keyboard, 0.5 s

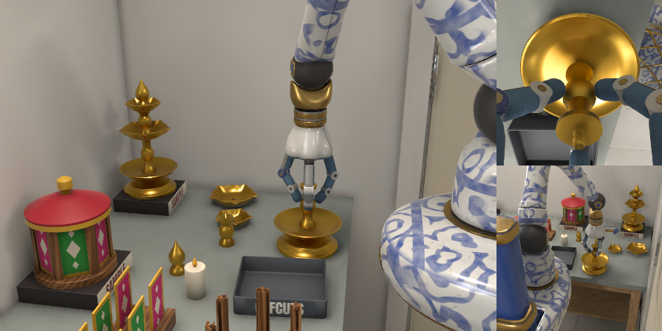R 107 452 995, 0 100 -1, 81 0 -58, 30, tips 0 -22 144, 19 12 145, -21 12 145. Base. Camera 555, -1 36 93, 100 2 0

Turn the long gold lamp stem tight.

> f6 s1 i1 q63 z9 thumb 0 -2 1 index 1 0 1 middle 0 0 1
